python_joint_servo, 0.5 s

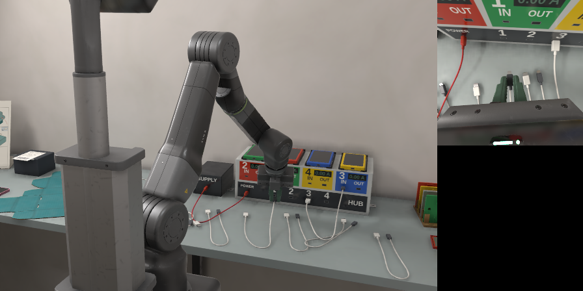R joints 17 39 90 21 31 -42, 584 -180 66, 42 6 -91, 15 -99 0, 11. Torso joints 451. Base. Camera -848 -440 641, 92 29 -27, 31 -95 1
arm.servo_j([0.294, 0.673, 1.563, 0.364, 0.532, -0.726])
arm.gripper.move(0.011)
torso.move(0.451)
base.move(0.000, 0.000, 0.000)

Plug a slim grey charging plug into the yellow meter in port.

arm.servo_j([0.391, 0.747, 1.287, 0.256, 0.716, -0.575])
arm.gripper.move(0.000)
